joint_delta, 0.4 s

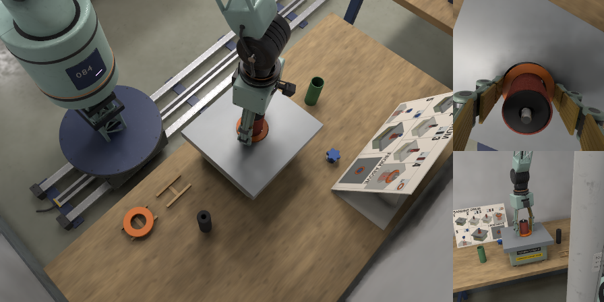R joints -15 38 114 0 28 -4, 700 183 196, 0 0 -100, 33 -94 0, 87. Torso joints 155. Camera 995 -232 1113, -29 30 -91, 72 69 0

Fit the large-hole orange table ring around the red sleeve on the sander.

R499502499501500500492
